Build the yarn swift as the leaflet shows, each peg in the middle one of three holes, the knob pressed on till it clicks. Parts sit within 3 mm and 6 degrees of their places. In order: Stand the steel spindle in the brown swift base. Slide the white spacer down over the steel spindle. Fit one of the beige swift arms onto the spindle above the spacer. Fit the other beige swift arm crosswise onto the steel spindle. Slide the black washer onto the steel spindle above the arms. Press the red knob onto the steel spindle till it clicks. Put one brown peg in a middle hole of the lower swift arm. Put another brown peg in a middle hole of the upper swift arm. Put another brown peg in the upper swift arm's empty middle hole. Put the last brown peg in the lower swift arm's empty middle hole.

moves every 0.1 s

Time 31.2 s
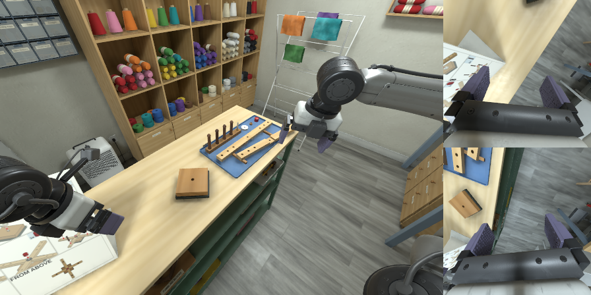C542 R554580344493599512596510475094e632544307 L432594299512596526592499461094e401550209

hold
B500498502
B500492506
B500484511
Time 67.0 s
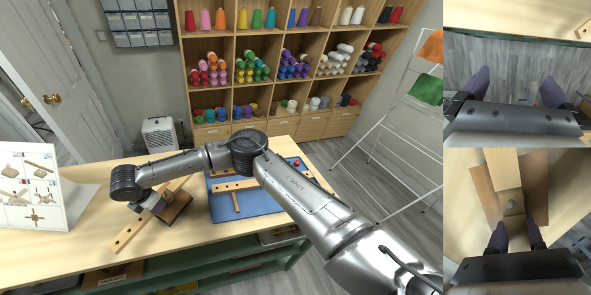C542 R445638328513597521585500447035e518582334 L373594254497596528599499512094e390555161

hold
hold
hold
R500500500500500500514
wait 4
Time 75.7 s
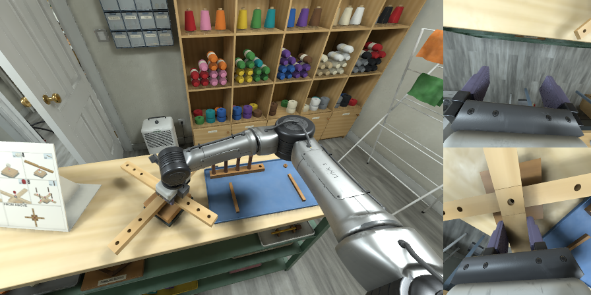C542 R460630331480597513553500585035e548578344 L373594254497596528599499512094e390555161

hold
R501500500500500501500
hold
hold
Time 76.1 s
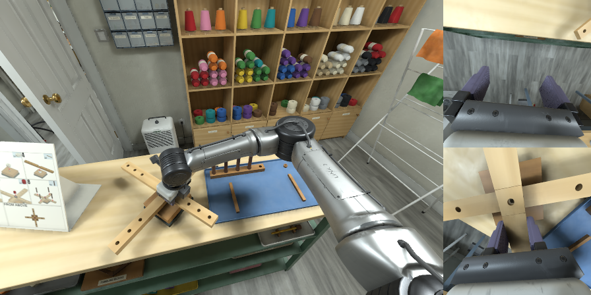C542 R460630331479597513553500585035e549578344 L373594254497596528599499512094e390555161

hold
hold
R500501499499500500500
R500503499498500499500
R500504499497500499500
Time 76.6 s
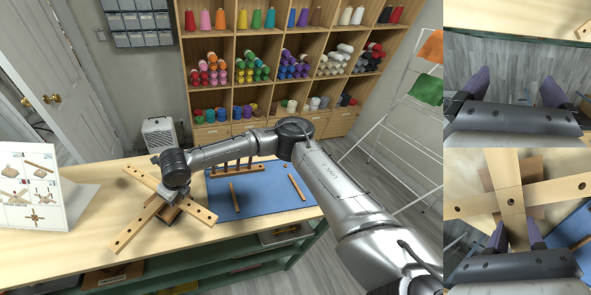C542 R460631331480597511553502585035e549579344 L373594254497596528599499512094e390555161

R499503500496500499500
R499503500495500499500
R499503500496500500500
R499503500498500500500
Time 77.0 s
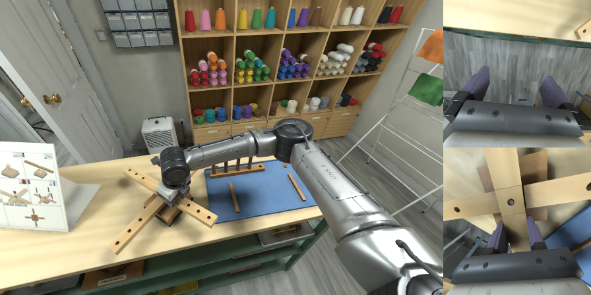C542 R460633331481598504553507584035e548580344 L373594254497596528599499512094e390555161

R500502500
R501501499
R502501499
R501502500501500502500
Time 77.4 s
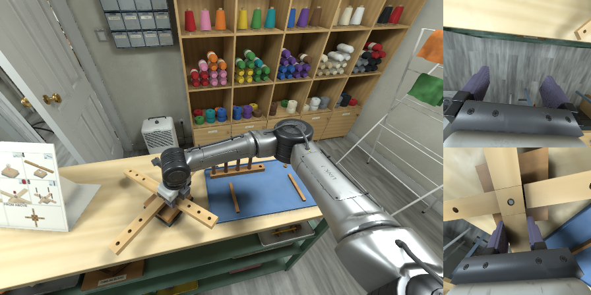C542 R460634331481598504553507584035e549580344 L373594254497596528599499512094e390555161

R500503500501500503500
R500504500502500503500
R499504500503500504500
R500503501
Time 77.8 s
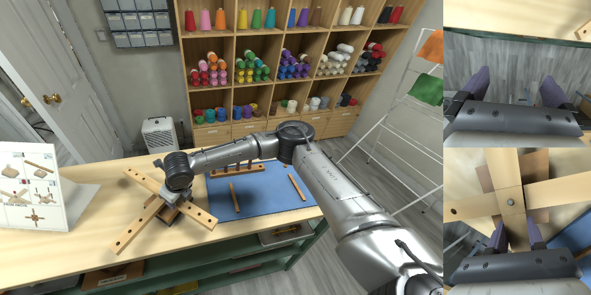C542 R460636331476597508553507585035e550582344 L373594254497596528599499512094e390555161

R501502502
R501501502
R500501501
R500503500502500500500
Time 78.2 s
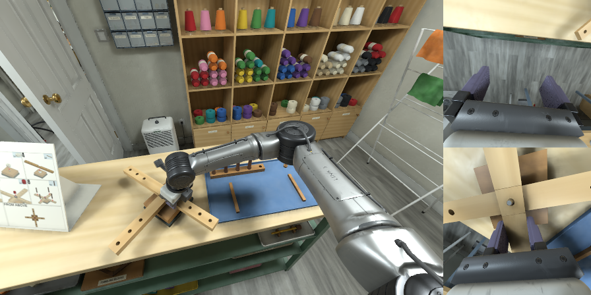C542 R460636331476597508553507585035e551582344 L373594254497596528599499512094e390555161

R500505500503500498500
R500506499503500497500
R499505499503500498500
R499502500503500499500
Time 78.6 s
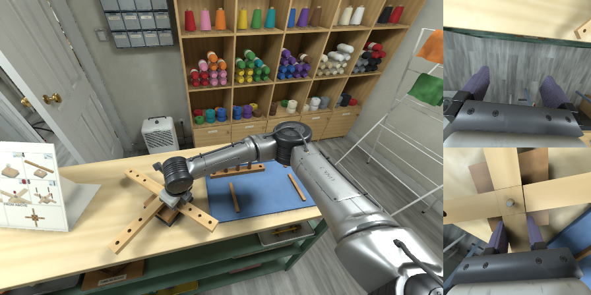C542 R460638331479597513553500585035e549582344 L373594254497596528599499512094e390555161

R500500500
hold
hold
R500500500500500500514
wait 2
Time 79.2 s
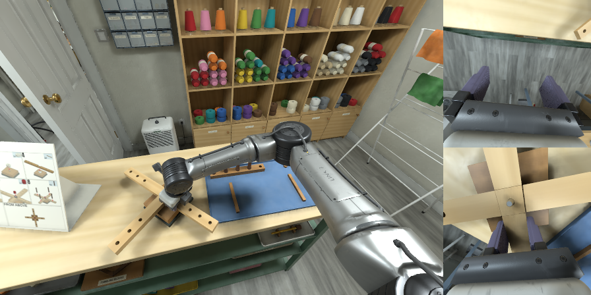C542 R460638331479597513553500585035e548582344 L373594254497596528599499512094e390555161

hold
hold
hold
hold
hold
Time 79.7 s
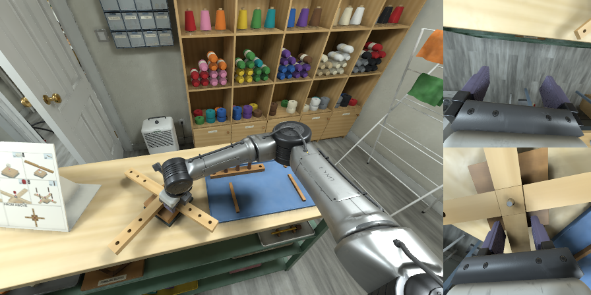C542 R460638331479597514553500585049e548582344 L373594254497596528599499512094e390555161

R500489501499500500496
R501479504499501500500
R502477517498504498500
R504481529495508496500
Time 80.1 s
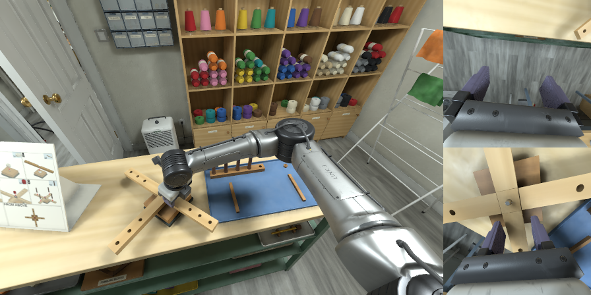C542 R461632334481597512555501583049e549579344 L373594254497596528599499512094e390555161

R506483538492511495500
R507485543491513494500e500490500 Le500500500
R508488543491514493500
R509490540491515493500
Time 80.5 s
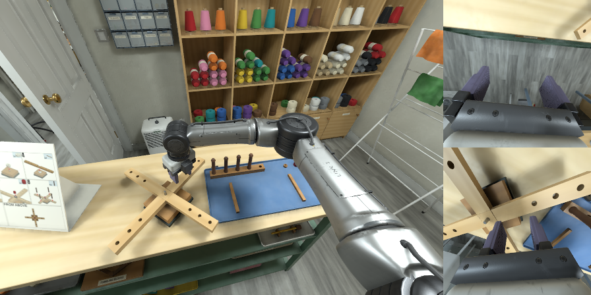C542 R464625352491600502570505571045e549576344 L373594254497596528599499512094e390555161

R511493537491515494500
R513496536491514494500
R515499535491514494500
R517501534491514493500
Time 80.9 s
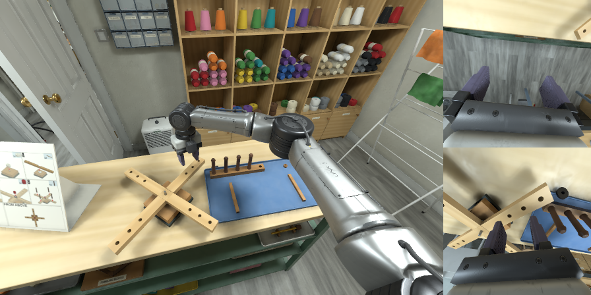C542 R469623368499599488585507552045e546576344 L373594254497596528599499512094e390555161

R520505533491515493500
R523510532491515494500
R528515530491514494500e490506498
R532519528491513493500e488508496
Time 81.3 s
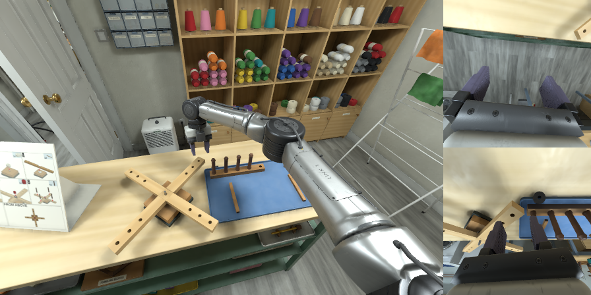C542 R480627382504596473595505531045e541578343 L373594254497596528599499512094e390555161

R531521523492512494500e488512496
R525523516494510496500
R516521507497505497500
R506514500
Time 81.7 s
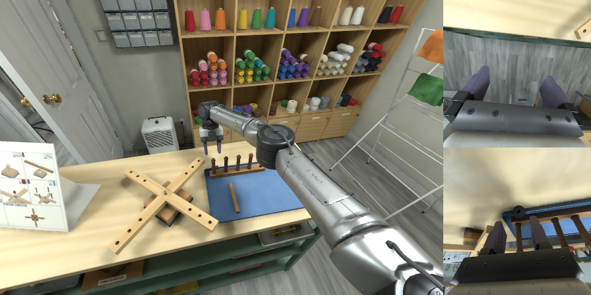C542 R490635389506593463598501517045e537584342 L373594254497596528599499512094e390555161

R501508498
R500504499
R500502500500501500500
hold
